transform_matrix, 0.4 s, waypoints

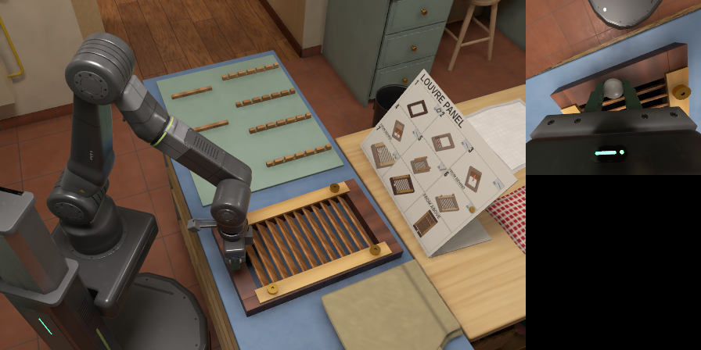R 36 -410 939, 0 0 -100, 93 36 0, 32. Base. Camera -555 -634 2001, 62 16 -76, 26 -97 0
matrix: -0.361 0.933 0.002 0.036 0.933 0.361 -0.001 -0.410 -0.002 0.001 -1.000 0.939; gripper: 0.032
base: 0.000 0.000 0.000

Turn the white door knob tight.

matrix: -0.343 0.939 0.002 0.036 0.939 0.343 -0.001 -0.410 -0.002 0.002 -1.000 0.939; gripper: 0.047
